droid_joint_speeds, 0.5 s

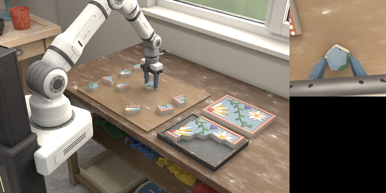R joints 11 50 91 0 39 9, 643 -109 35, 0 0 -100, -34 -94 0, 55. Torso joints 527. Base. Camera -742 -825 873, 76 41 -51, 48 -88 1

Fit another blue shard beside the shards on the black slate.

[0.18, -0.24, 0.22, 0.00, 0.01, -0.39, 0.60, 0.000, 0.000, 0.000, 0.000]
